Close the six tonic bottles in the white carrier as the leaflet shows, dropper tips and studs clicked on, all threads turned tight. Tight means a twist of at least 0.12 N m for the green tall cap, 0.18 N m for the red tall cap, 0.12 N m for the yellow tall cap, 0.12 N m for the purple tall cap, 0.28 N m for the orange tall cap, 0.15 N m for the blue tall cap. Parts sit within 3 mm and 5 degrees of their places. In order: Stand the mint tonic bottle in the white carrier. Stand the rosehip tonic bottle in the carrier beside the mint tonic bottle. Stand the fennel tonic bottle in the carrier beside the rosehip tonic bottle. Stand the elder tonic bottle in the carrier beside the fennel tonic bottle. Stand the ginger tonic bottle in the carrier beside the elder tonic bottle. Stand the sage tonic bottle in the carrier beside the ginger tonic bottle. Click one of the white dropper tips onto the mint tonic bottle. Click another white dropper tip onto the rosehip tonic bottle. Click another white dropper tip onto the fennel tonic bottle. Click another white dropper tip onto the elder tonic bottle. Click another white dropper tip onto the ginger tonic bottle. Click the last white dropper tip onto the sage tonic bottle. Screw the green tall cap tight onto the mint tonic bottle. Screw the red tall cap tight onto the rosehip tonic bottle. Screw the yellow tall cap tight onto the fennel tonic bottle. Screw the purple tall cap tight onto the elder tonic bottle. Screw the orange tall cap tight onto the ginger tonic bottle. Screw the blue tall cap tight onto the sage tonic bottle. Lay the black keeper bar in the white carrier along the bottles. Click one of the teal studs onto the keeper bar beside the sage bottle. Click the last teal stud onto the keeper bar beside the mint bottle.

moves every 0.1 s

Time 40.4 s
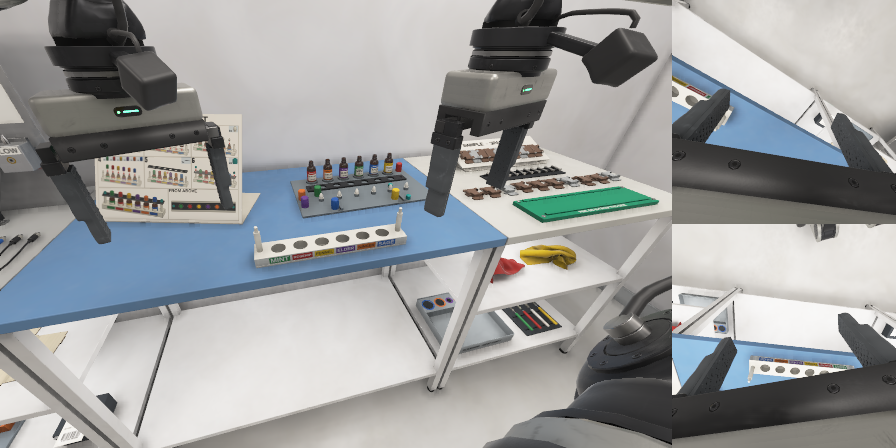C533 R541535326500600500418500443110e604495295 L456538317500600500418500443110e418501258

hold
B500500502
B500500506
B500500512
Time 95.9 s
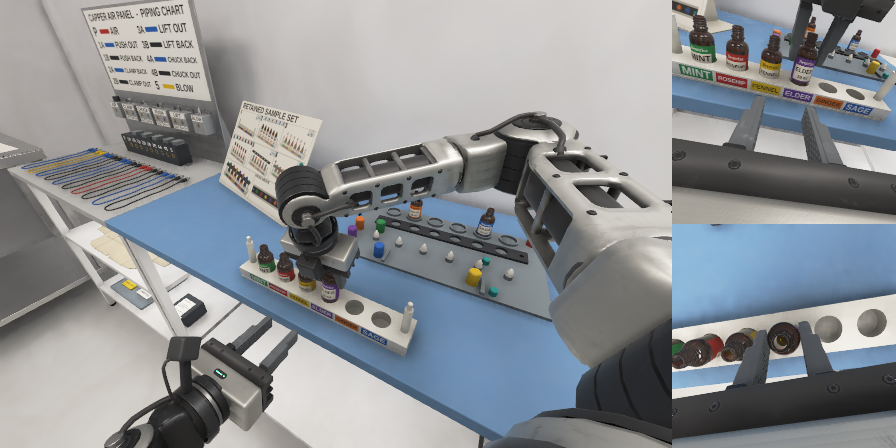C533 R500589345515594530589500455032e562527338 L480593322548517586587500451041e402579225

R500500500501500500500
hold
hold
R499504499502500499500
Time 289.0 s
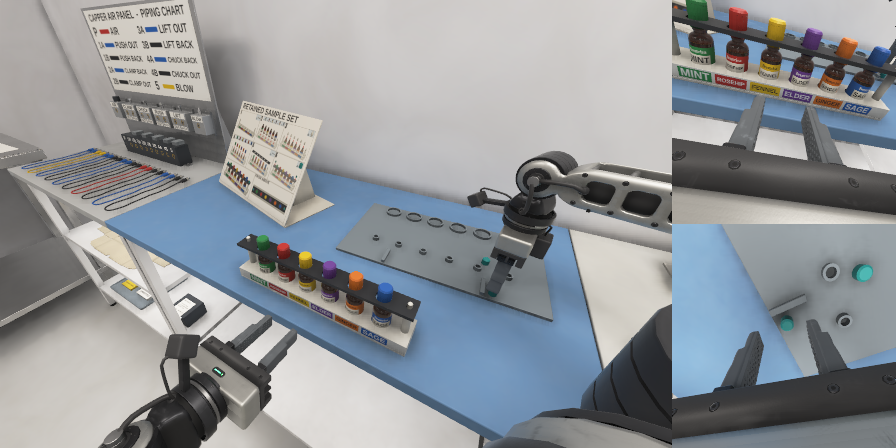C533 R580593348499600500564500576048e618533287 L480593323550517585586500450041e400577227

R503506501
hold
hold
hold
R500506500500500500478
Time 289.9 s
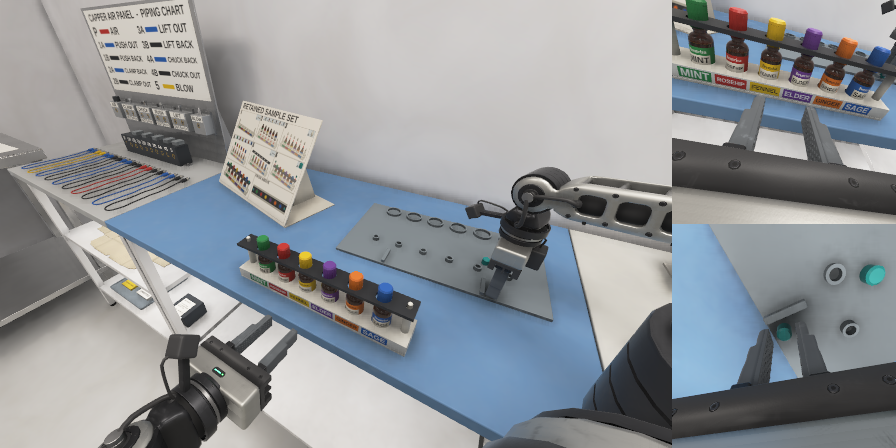C533 R580600348500600500564500577026e618532288 L480593323550517585586500450041e400577227

R500505500
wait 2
R500500500
hold
R500500500500500500474
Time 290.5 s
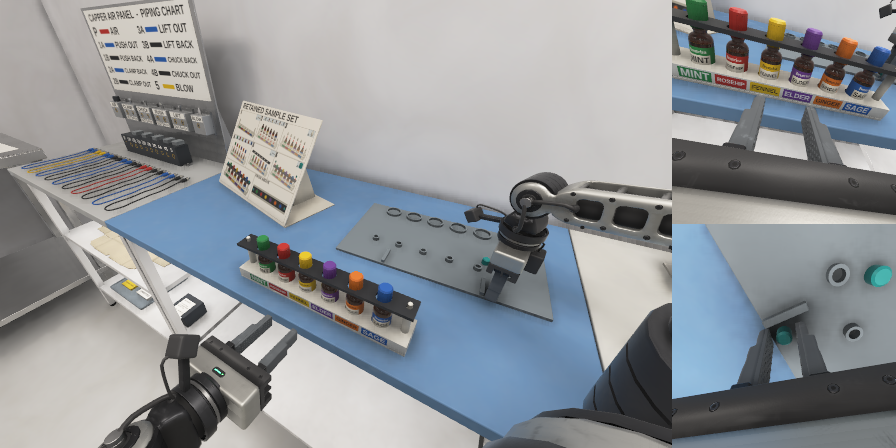C533 R580601348500600500564500576026e618532288 L480593323550517585586500450041e400577227

hold
hold
hold
R500499500
R500492500e501503499
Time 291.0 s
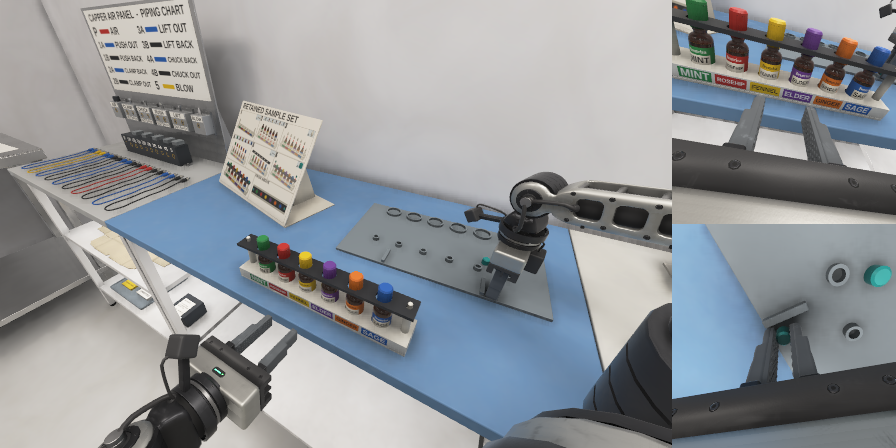C533 R580601348500600500564500576014e618532288 L480593323550517585586500450041e400577227

R499484499500501500500e501504497
R495474498500504500500e501503499
R489467495500509500500
R474467487500521500500
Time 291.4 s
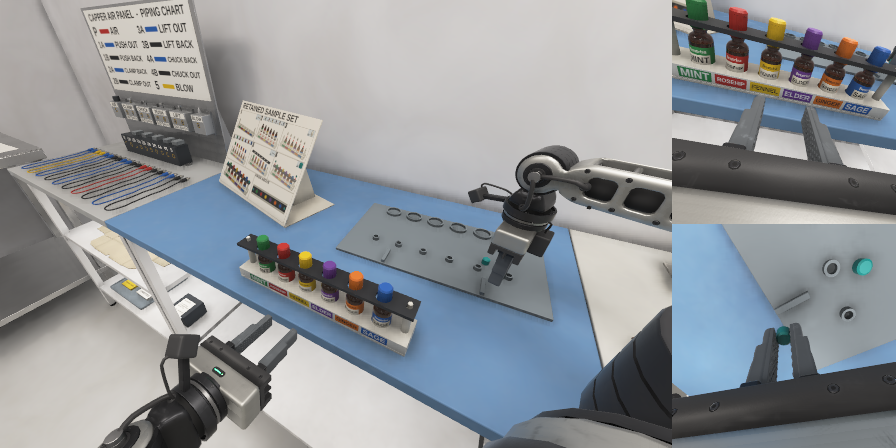C533 R577588347500600501573500569014e618533287 L480592323550517585586500450041e400577227

R460472480499533500500
R452476477499539500500
R450478477499542500500
R450481476500542500500
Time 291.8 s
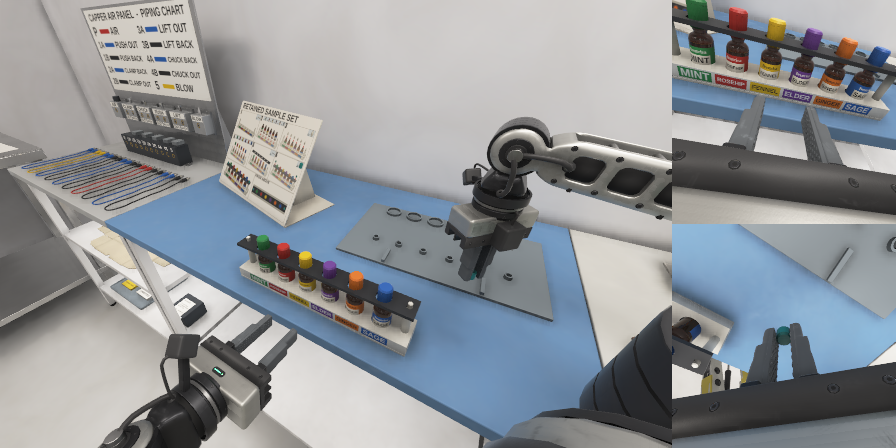C533 R556578337500600500598500517014e615532294 L480592323550517585586500450041e400577227

R450484476500541500500
R451489477499540501500
R453495478499538501500
R463504482500530500500
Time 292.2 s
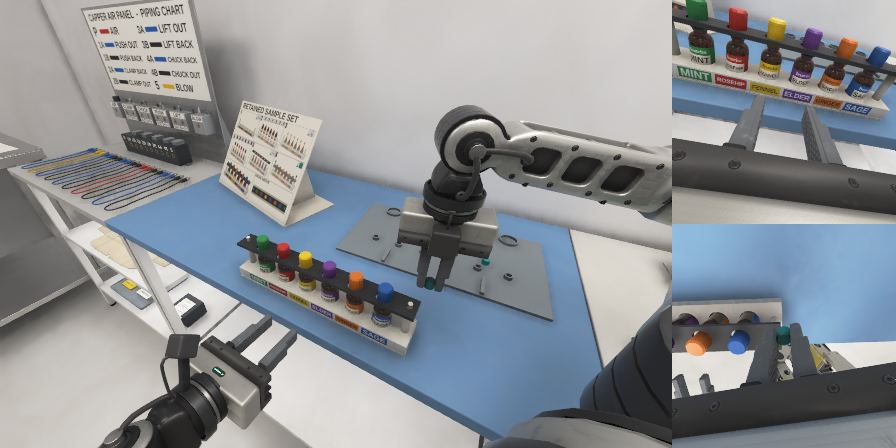C533 R535574326500600500593500462014e606532310 L480592323550517585586500450041e400577227

R475511488500521500500
R487511494500511501500
R496507498
hold
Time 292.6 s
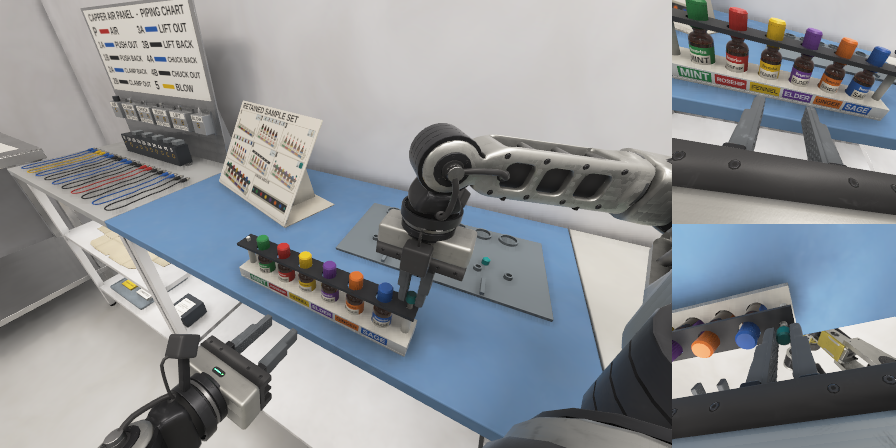C533 R530578324500600500587500450014e601532316 L480592323550517585586500450041e400577227

hold
hold
R501503501
R501506501
R501507500
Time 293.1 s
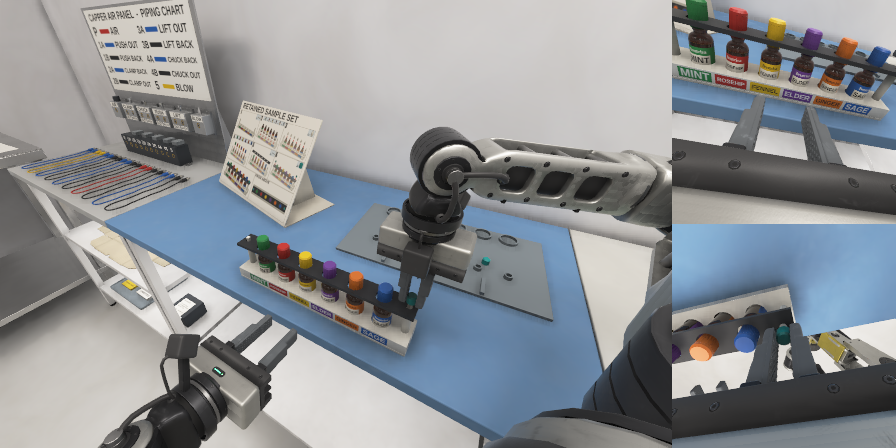C533 R531579324500600500587500450014e602532316 L480592323550517585586500450041e400577227

R500505500
R500504500
R500504500
hold
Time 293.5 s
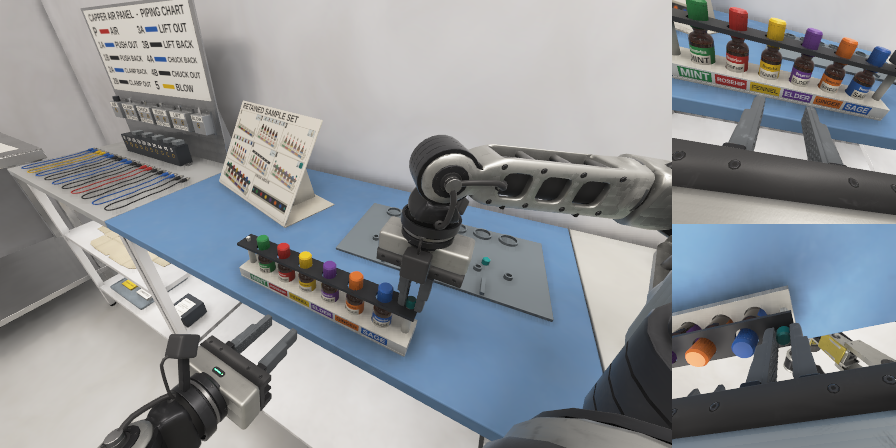C533 R531581324500600500587500450014e602533315 L480592323550517585586500450041e400577227

R500501500
hold
hold
R500505500
R500510500
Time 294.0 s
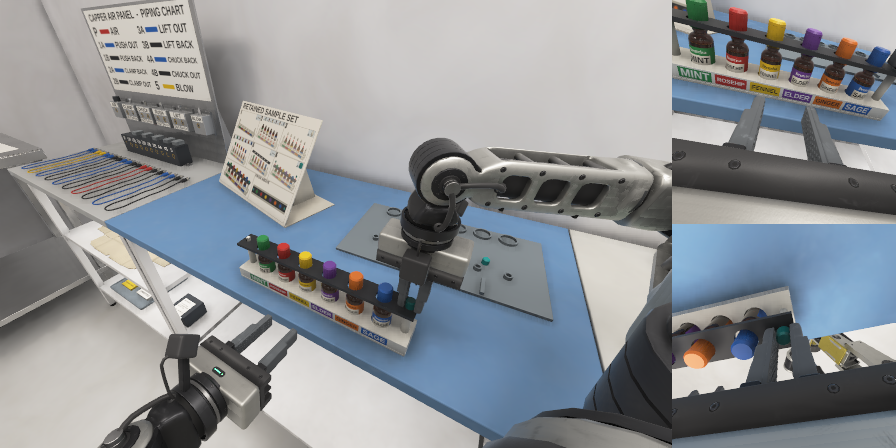C533 R531582325500600501587501450014e602533316 L480592323550517585586500450041e400577227

R500514500
R500518500
R500520499
R500520499
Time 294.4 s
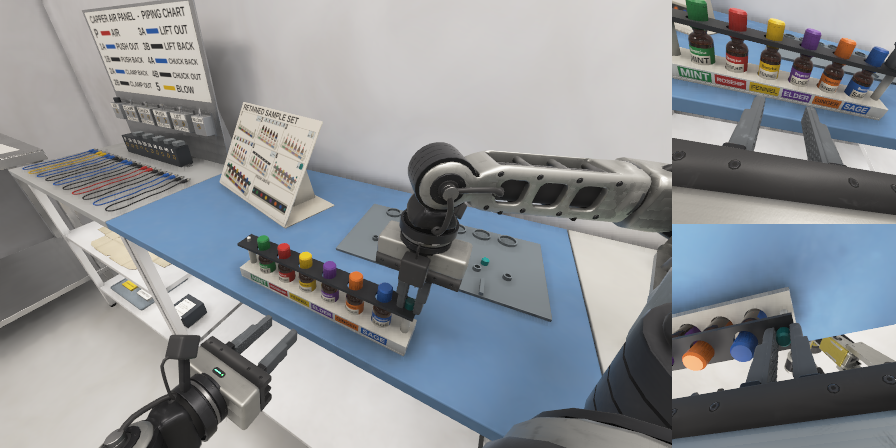C533 R531583325500600502586501450014e602533316 L480593323550517585586500450041e400577227

R500521499498500500500
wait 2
R500513499
R500505499
R500501499
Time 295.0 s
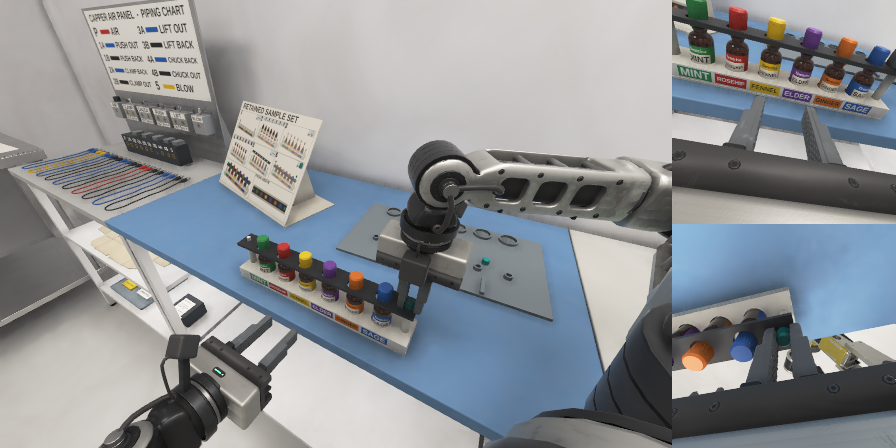C533 R531582325500600500586500450014e602533316 L480592323550517585586500450041e400577227

R500498499
R500497500
R500497500
hold
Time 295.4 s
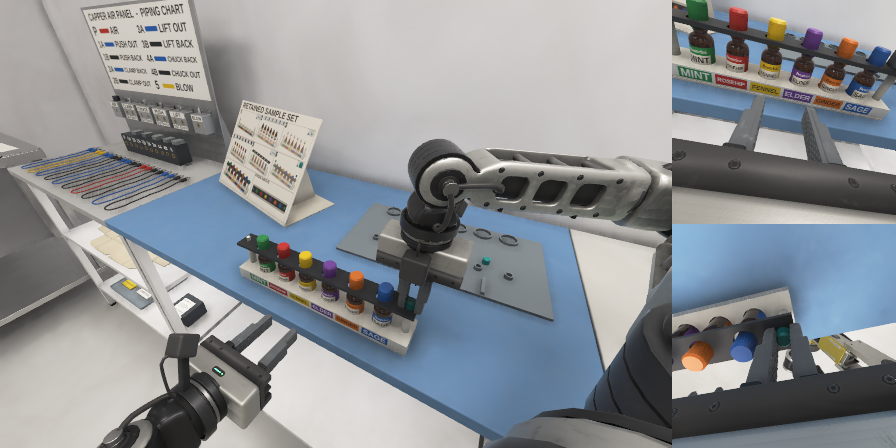C533 R531582324500600500586500450014e602533315 L480592323550517585586500450041e400576227

hold
R500500500
R500501500
hold
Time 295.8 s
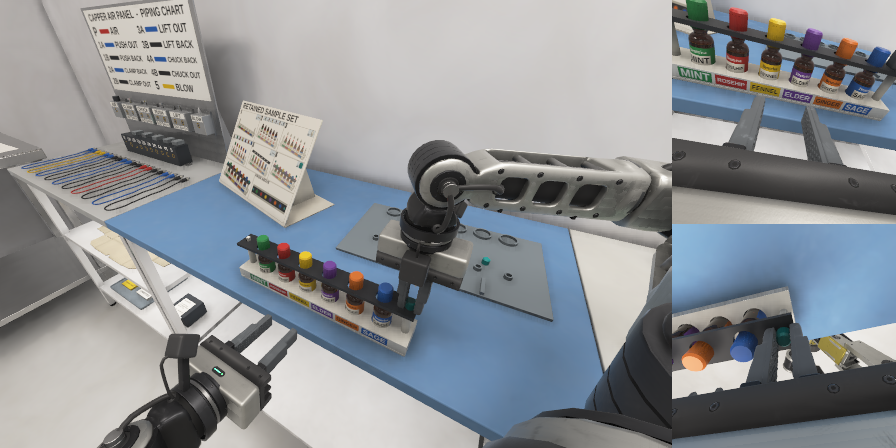C533 R531582324500600500586500450014e602533316 L480592323550517585586500450041e400577227

hold
R500501500500500500512
hold
hold
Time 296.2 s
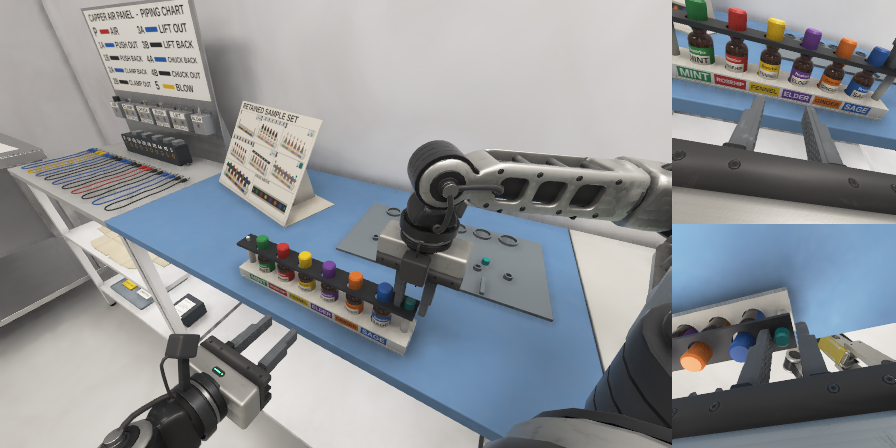C533 R531583325500600500586500450026e602533316 L480592323550517585586500450041e400577227

hold
R500495500
R500486500
R506480504
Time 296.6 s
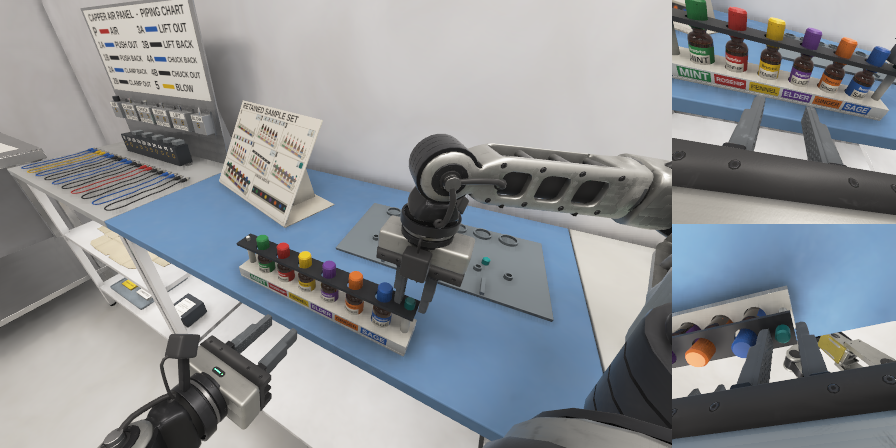C533 R531580324500600500586500450026e602533316 L480592323550517585586500450041e400577227

R516479513
R528486523
R538499532
R543509536e518503473 Le500500500
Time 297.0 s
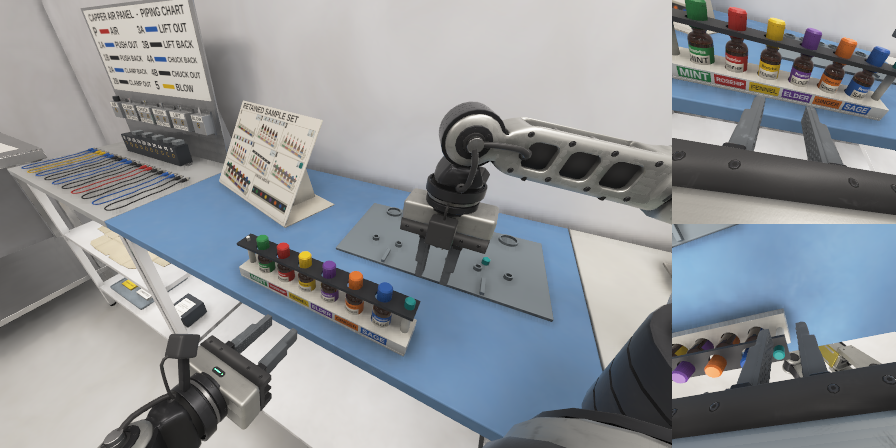C533 R542574334500600500586500450026e608531308 L480592323550517585586500450041e400577227

R545513537
R545515537
R545517537
R544517537
